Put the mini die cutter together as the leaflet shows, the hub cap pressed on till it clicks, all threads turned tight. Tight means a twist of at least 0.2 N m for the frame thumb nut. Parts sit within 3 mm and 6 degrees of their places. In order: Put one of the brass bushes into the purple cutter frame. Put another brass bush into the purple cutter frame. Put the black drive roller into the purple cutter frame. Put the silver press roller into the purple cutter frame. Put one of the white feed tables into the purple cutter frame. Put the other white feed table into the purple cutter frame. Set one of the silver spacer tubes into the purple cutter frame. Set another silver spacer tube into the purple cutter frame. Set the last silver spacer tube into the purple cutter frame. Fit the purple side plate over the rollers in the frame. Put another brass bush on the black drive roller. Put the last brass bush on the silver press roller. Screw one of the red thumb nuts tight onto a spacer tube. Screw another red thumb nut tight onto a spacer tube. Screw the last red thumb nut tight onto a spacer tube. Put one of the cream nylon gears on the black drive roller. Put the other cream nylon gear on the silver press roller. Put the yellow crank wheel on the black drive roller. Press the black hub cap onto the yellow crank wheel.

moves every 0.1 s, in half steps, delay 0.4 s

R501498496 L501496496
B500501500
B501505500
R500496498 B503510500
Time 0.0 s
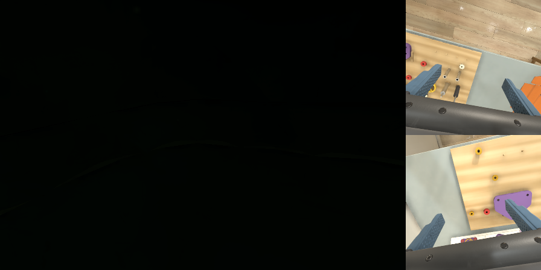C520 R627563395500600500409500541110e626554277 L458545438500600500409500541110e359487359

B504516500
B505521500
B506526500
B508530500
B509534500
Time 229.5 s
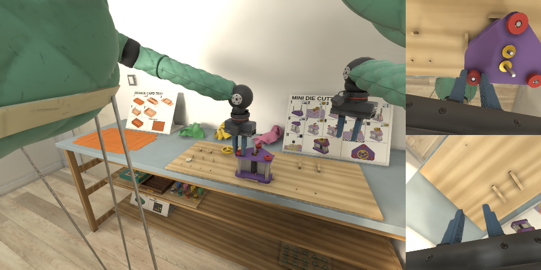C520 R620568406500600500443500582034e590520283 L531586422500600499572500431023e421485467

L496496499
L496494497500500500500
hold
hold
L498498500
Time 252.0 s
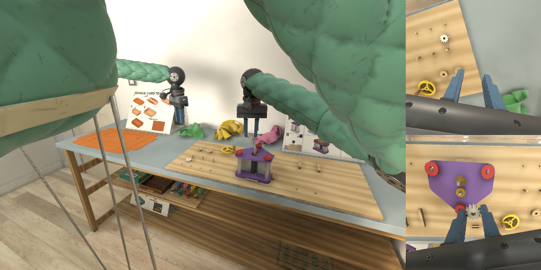C520 R544572432500600501402500520026e579534310 L468569483500600500443500582034e344486474

hold
hold
hold
hold
R496496497
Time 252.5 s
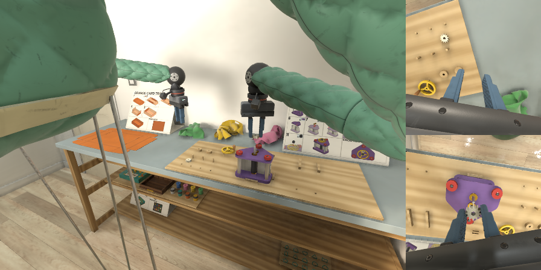C520 R546569421500600501400499509026e584529301 L468569483500600500443500582034e344486474

R494496499
hold
hold
hold
R498516498
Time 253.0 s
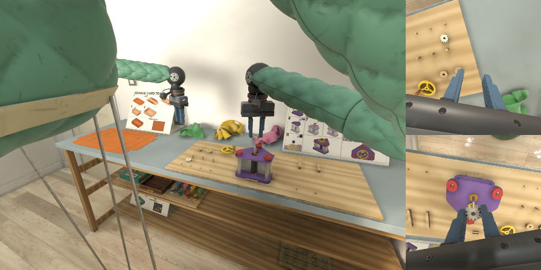C520 R546568421500600500400500509026e584529301 L468569483500600500443500582034e344486474

R498532498500502498500
R498536498
R498528500
R498522498
R498516498
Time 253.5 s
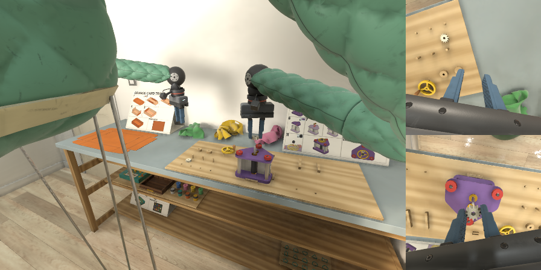C520 R546571421500600500400500509026e583530301 L468569483500600500443500582034e344486474

R498508498
hold
hold
hold
R496514499
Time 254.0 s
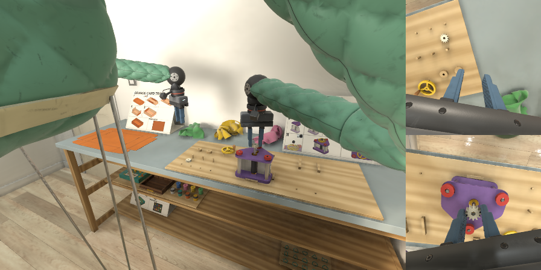C520 R546578421500600500401500510026e582532300 L468569483500600500443500582034e344486474

R496530499
R498532498
R500526498
hold
R498502500
hold
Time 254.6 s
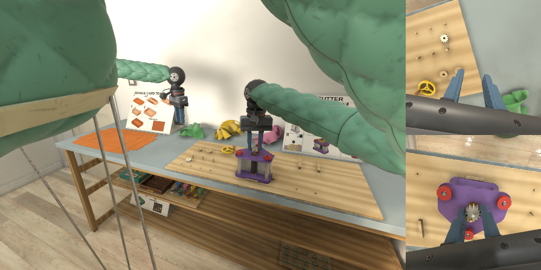C520 R545583421500600500401500510026e581533299 L468569483500600500443500582034e344486474

hold
R498498500500500500510
R498498500500500500509
hold
hold
hold
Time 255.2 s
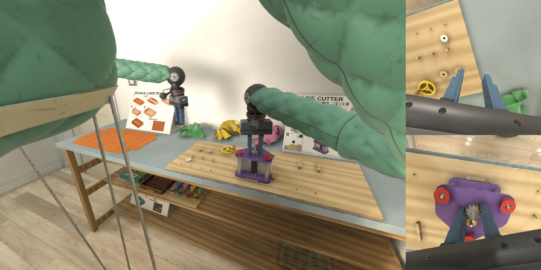C520 R546585421500600500401500510026e580533299 L468569483500600500443500582034e344486474

hold
R498466498 L500484490500498500500
R501438496 L504476482
R515434495500502500500 L508502471500496500500
R533454490 L510542459500494500509
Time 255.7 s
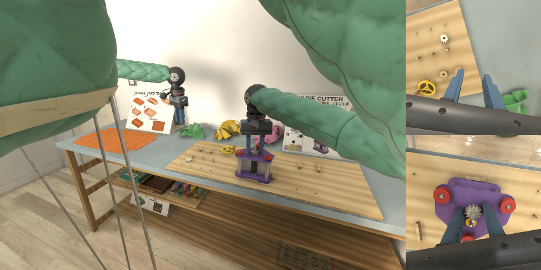C520 R546586421500600500401500510035e580534299 L468569483500600500443500582034e344486474

R560470488 L515570448500492500500
R583480482 L519578447500490500500
R598486479 L517582444500490500500e538552483
R600486478 L517578444500492500500e538548483
R602486478500500500500 L515572448500492500500e534548482
